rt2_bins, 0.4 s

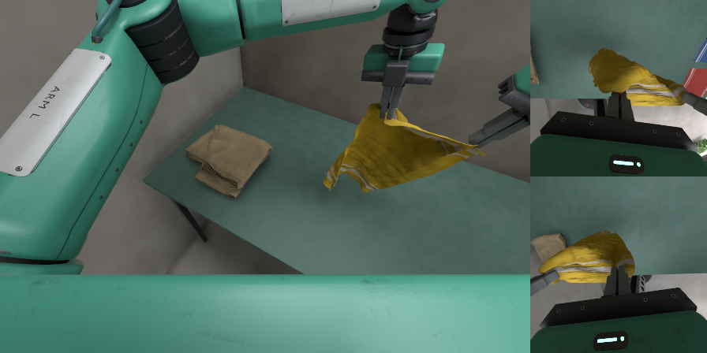R 407 -400 1213, 13 20 -97, -49 -84 -24, 2. L 488 -257 1211, -11 -20 -97, -50 -84 23, 3. Base. Head 0 55. Camera 124 -2 1497, 57 0 -82, 0 -100 0

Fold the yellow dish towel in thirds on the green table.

0 128 128 128 128 128 128 255 128 128 128 128 128 128 248 128 128 128 128 128
